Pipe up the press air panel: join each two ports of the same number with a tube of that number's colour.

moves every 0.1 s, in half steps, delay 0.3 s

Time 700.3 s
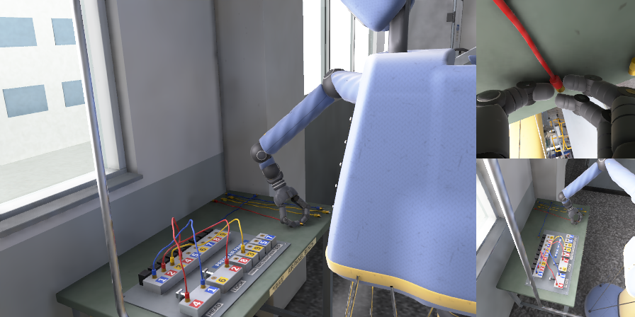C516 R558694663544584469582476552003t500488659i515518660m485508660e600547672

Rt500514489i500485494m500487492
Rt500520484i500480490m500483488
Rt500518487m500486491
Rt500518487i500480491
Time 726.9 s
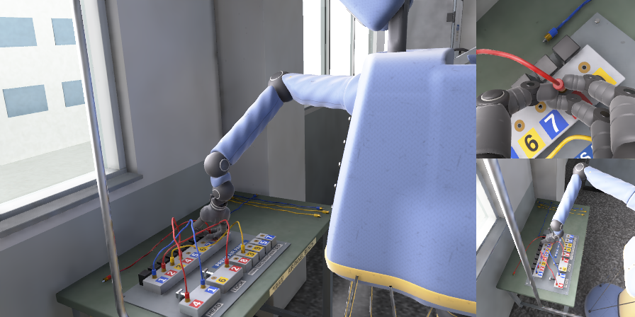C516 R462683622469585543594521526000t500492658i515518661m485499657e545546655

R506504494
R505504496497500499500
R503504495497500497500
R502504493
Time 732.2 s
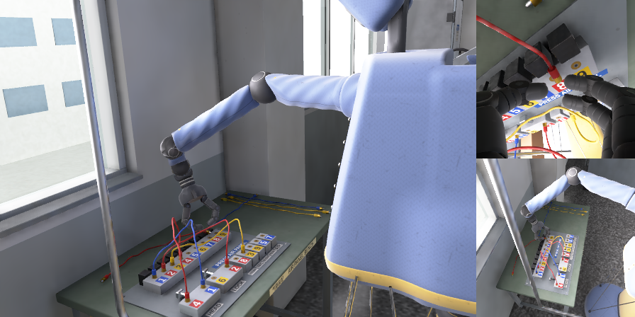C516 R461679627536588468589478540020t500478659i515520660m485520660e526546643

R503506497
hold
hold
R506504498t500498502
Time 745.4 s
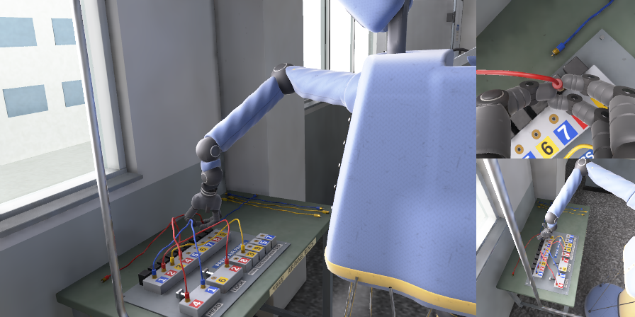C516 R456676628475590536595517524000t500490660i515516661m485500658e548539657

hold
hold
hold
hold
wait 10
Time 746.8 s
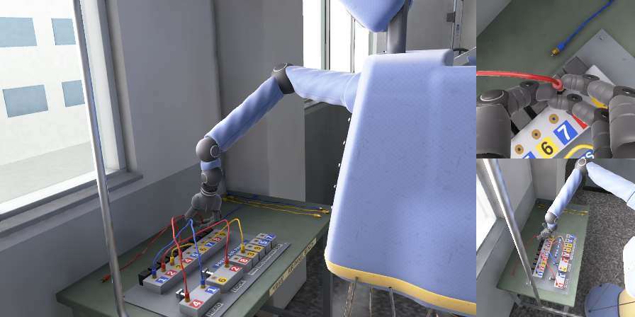C516 R456676628475590536595517524000t500490660i515516661m485500658e548539657

hold
hold
hold
hold
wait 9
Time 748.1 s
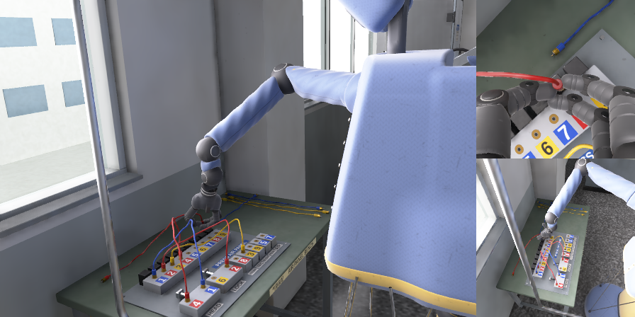C516 R456676628475590536595517524000t500490660i515516661m485500658e548539657

hold
hold
hold
hold
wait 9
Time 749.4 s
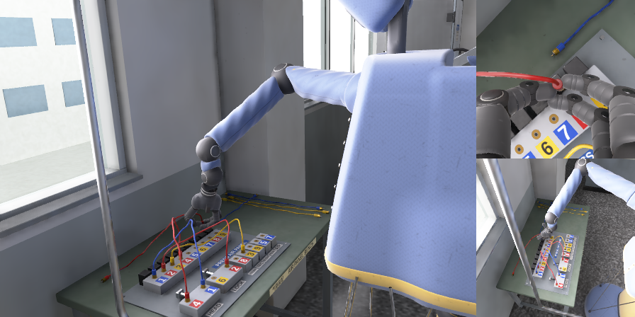C516 R456676628475590536595517524000t500490660i515516660m485500658e548539657

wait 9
R514502485505500503500
R526508475511500503500
R530510470515498502500
R527512471513498502500
R517516482509500501500
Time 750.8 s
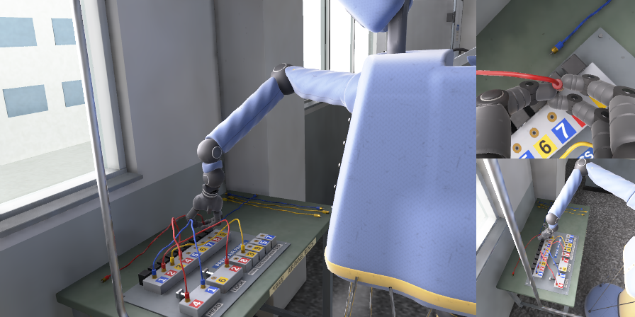C516 R459677626474588539595517525000t500490660i515516660m485500658e546539656

R508516493t500511492i500487495e485510492
R501508497
hold
hold
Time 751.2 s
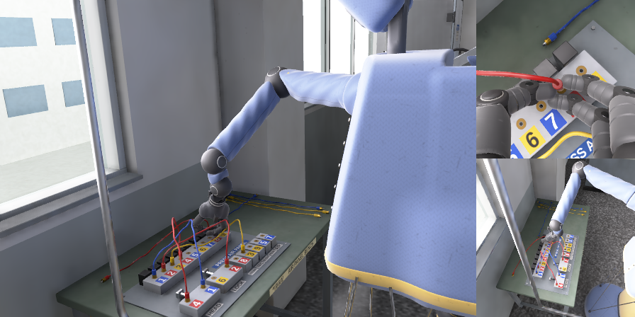C516 R463681622472585545595517527000t500490660i515516661m485500658e541542653

hold
hold
hold
hold
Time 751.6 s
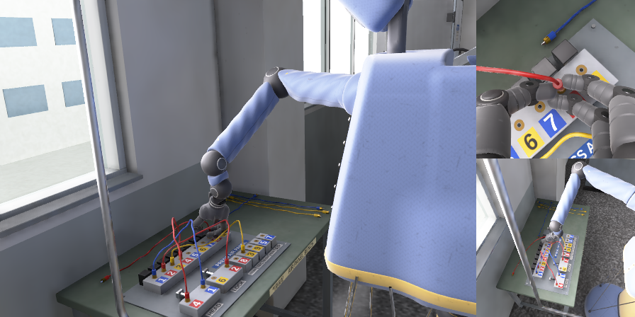C516 R463681622472585545595517527000t500490659i515517662m485500658e541542653

hold
hold
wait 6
R499496496503500503500
R498496494506500505500
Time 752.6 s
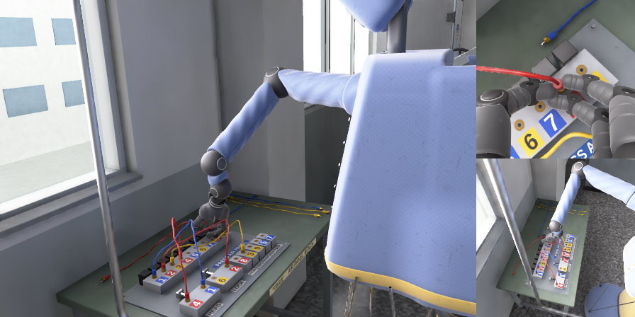C516 R462681622472585545595517527000t500490659i515517662m485500658e541542653

R501500496505500503500
R501502497
R501502497
R501502497
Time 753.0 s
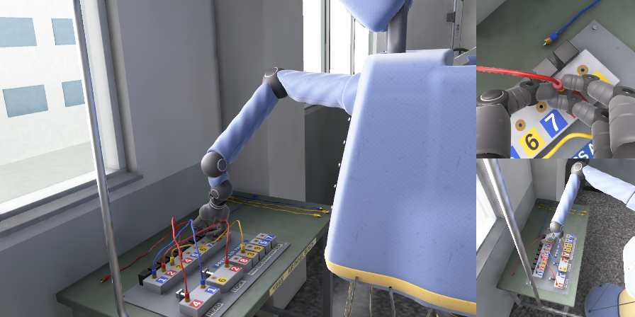C516 R462681622471583547595518527000t500490659i515517662m485500658e539542652

R501502497
R501502496t500512492i500486493m500495497
R501504497t500514490i500484492m500494496e513518507
R504504499t500516488i500482490m500492494e517528514
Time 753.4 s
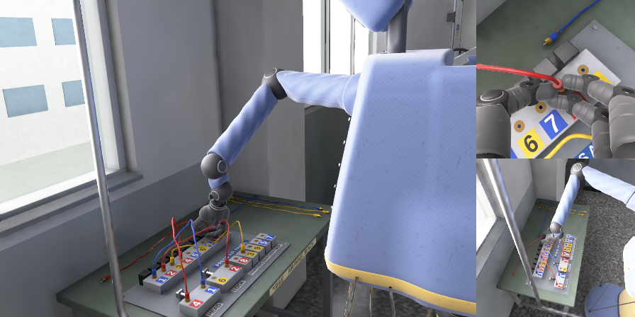C516 R462682622471583547595518527000t500491659i515516662m485500658e539543652

R503504497t500518486i500480489m500490493e517532514
R501504496t500520485i500479489m500489492e514530510
R501506496t500522483i500477487m500488491
R503506497
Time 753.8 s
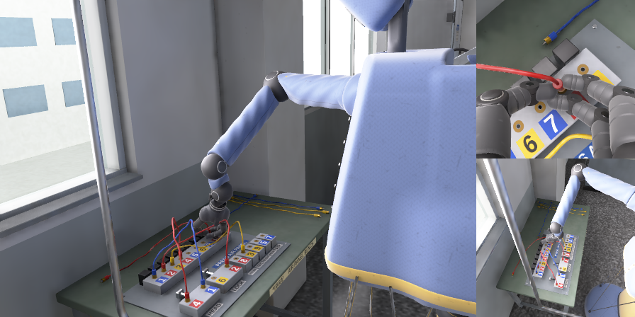C516 R462682622471583547595518527000t500491659i515516661m485499657e541547653

hold
hold
R505504496
R507504496
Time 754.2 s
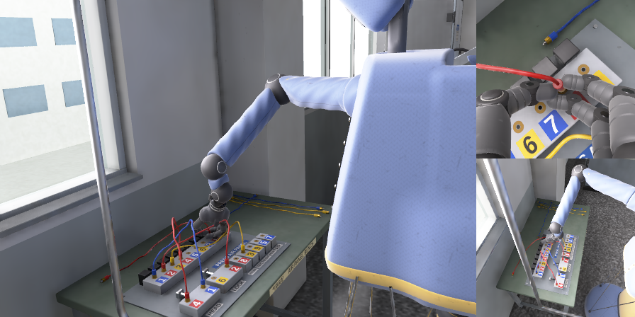C516 R462682622470583548594518527000t500491659i515516661m485499657e541548654

R506504494
R506506494500500500500
hold
hold
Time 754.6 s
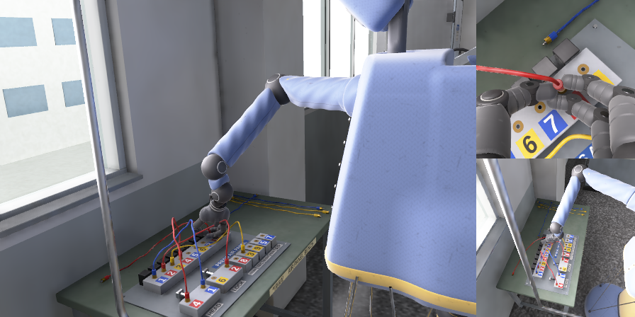C516 R462682622470583548594518528000t500491659i515516661m485499657e541548654

hold
hold
R505500496t500519485i500479489m500491493
R503498497t500508492i500487494m500502498
R501496496497500499500t500495498i500497498m500514502
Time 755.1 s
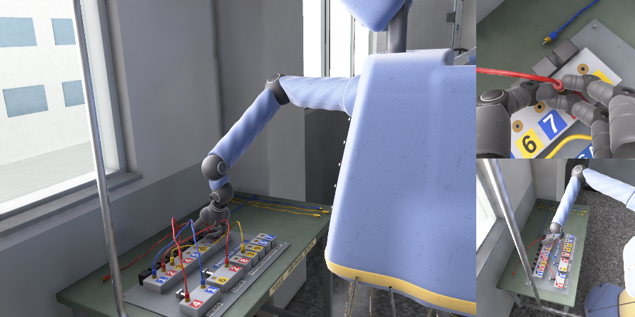C516 R462683622470583548594518528000t500491659i515516661m485499657e541548654

R503494495495500497500t500490500i500501499m500518503
R503492497492492494500t500490501
R501488497487484493500t500493501i500503500
R502486499484480490500t500498500i500501500
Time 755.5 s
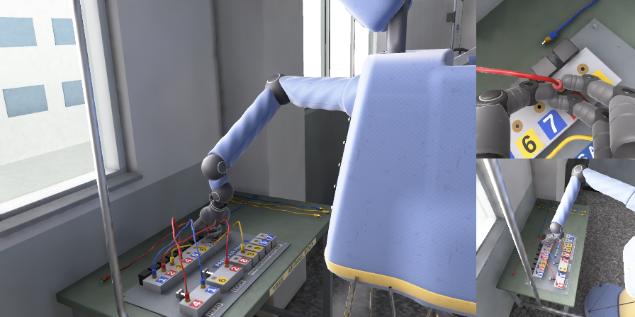C516 R462682622471584547594518528001t500487658i515516660m485506657e543548654

R502488499482478489500t500501500
R502488499482476489500m500501500
R502486499484476488500
R500486500483476486500
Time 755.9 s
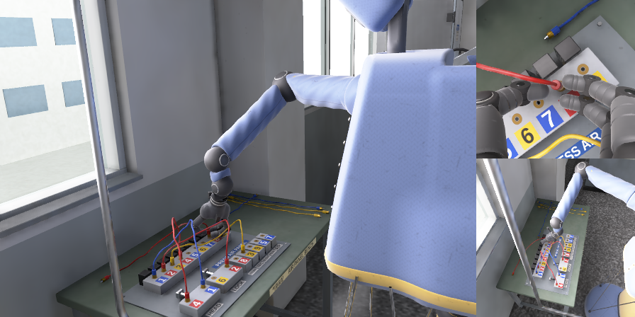C516 R463681622472589535592514537015t500480658i515518660m485517660e553545660

R500486500485476486500
R503486501485476486500e519486507
R502488499487476485500
R502488499489480485500
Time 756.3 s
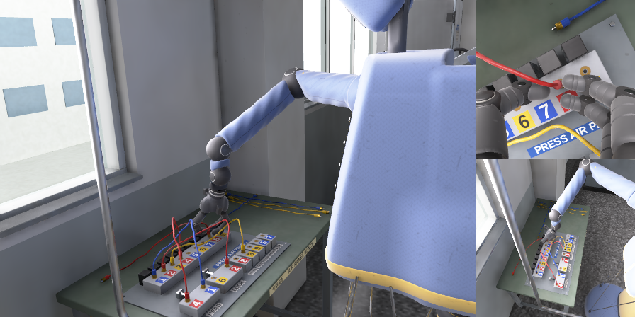C516 R463679622476595519585511552014t500481659i515518660m485518660e561543663

R502490499490484486500
R501494497494490494500
R501496497499496498500
hold
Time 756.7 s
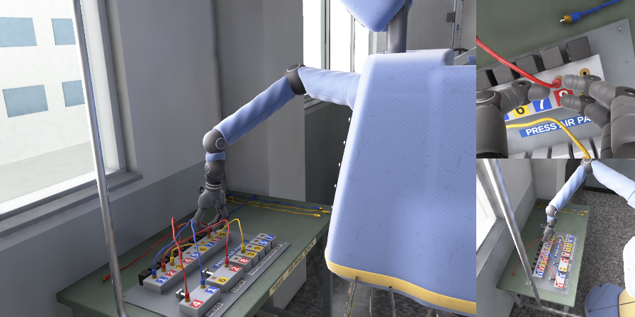C516 R464677622485599507576507564014t500481659i515518660m485518660e561540663

hold
R497498497t500504500i500496500m500496500
R494500495t500505500i500495500m500495500
Ri500495500m500495500
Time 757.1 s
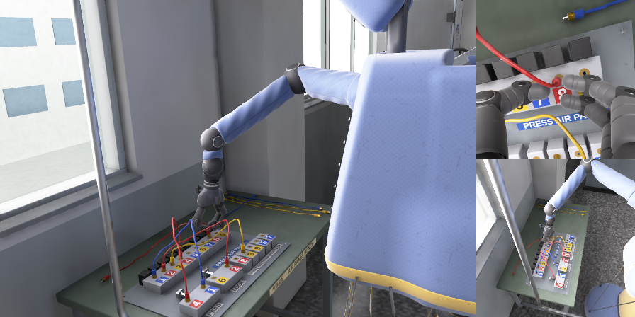C516 R464677622487599505574506567014t500481659i515518660m485518660e561540663

Rt500504500i500495500m500495500
R501500497t500503500i500495500m500495500
Rt500504500i500495500m500495500
R504504499t500504500i500495500m500495500
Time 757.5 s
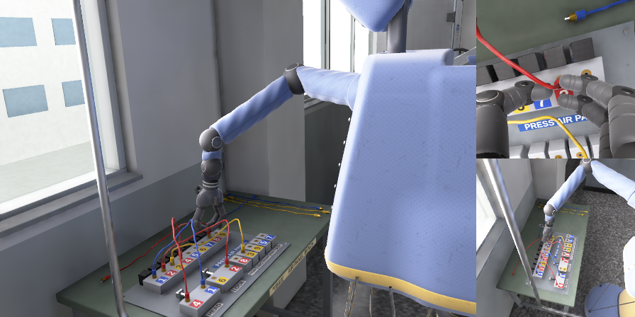C516 R463677621487599505574506567005t500486659i515513660m485513660e560540662

R506508498t500504500i500495500m500495500
R508514498t500500499i500495500m500495500
R508522498t500503498i500497499m500498498
R506528500t500507497i500495498m500497497
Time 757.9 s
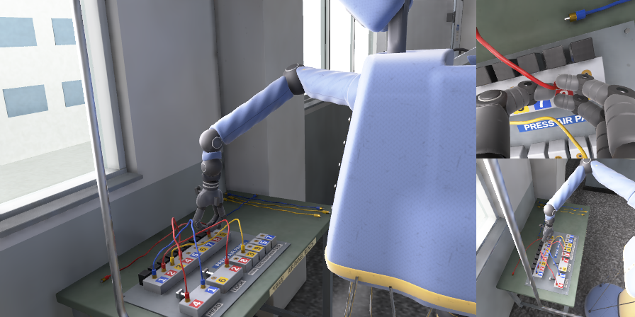C516 R463678622487599505574506567000t500489659i515508660m485507660e560540662

R505530503t500510496i500495498m500495496
R504530501
R504532499
R503526497
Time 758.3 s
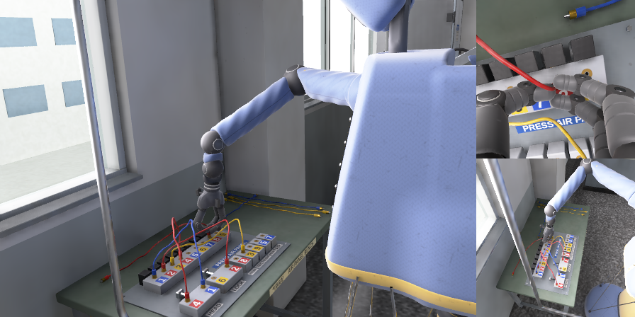C516 R464679621486599505574507567000t500490655i515506657m485503658e560542662

R505528496
hold
hold
R505510496
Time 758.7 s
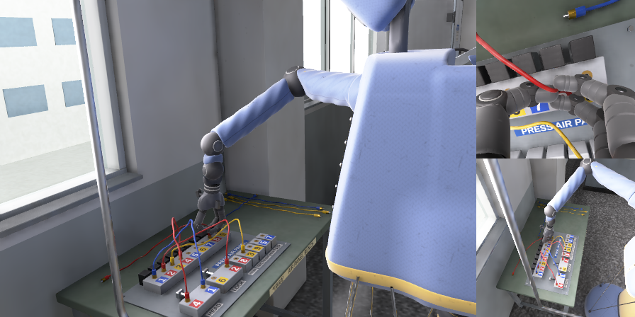C516 R464681622487599505574507567000t500492654i515506656m485503657e559543662

R505494496
R503488497
R503484497e502488499
Rt500505498m500497498e500490500
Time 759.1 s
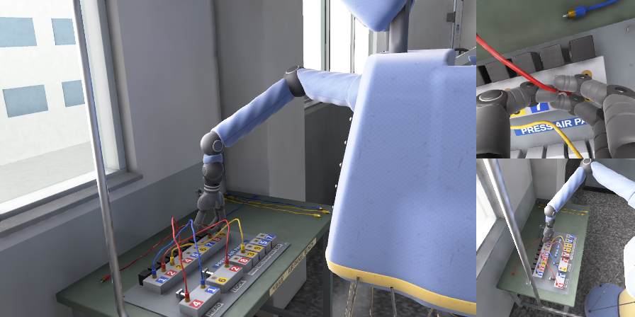C516 R464680622487599505574506567000t500492655i515506658m485503658e560542662

Rt500504498i500496498m500498498
Ri500495498m500497499
Rt500506497i500494497m500496498
hold
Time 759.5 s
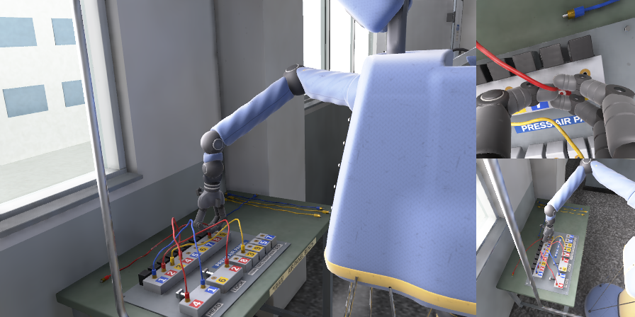C516 R464679622487599505574506567000t500492657i515506660m485504659e560540662

Rm500495497
R501490496t500507496i500493496
Rm500494497
hold
Rt500508495i500491495m500493496
